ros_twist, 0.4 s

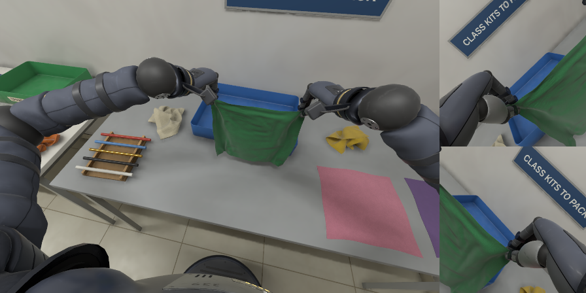R 545 -152 304, 32 10 -94, 90 27 33, 0, tips 15 43 125, 21 52 126, 4 49 126, -13 47 122, -28 49 109. L 556 111 304, 31 -12 -94, -88 35 -33, 0, tips 14 -41 125, 21 -51 126, 4 -48 126, -13 -47 122, -27 -49 110. Base. Head 10 52. Camera 125 13 641, 60 11 -79, 17 -98 0

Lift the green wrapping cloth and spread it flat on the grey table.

right_twist: {linear: {x: 0.020, y: -0.006, z: -0.126}, angular: {x: 0.00, y: -0.05, z: 0.21}}
right_gripper: {position: 0.000}
right_thumb: {thumb_x: 0.000, thumb_y: 0.000, thumb_z: 0.000}
right_index: {index_x: 0.000, index_y: 0.000, index_z: 0.000}
right_middle: {middle_x: 0.000, middle_y: 0.000, middle_z: 0.000}
right_ring: {ring_x: 0.000, ring_y: 0.000, ring_z: 0.000}
right_little: {little_x: 0.000, little_y: 0.000, little_z: 0.000}
left_twist: {linear: {x: 0.021, y: 0.003, z: -0.125}, angular: {x: -0.02, y: -0.05, z: -0.21}}
left_gripper: {position: 0.000}
left_thumb: {thumb_x: 0.000, thumb_y: 0.000, thumb_z: 0.000}
left_index: {index_x: 0.000, index_y: 0.000, index_z: 0.000}
left_middle: {middle_x: 0.000, middle_y: 0.000, middle_z: 0.000}
left_ring: {ring_x: 0.000, ring_y: 0.000, ring_z: 0.000}
left_little: {little_x: 0.000, little_y: 0.000, little_z: 0.000}
cmd_vel: {linear: {x: 0.000, y: 0.000}, angular: {z: 0.000}}
head: {pan: 0.00, tilt: 0.00}
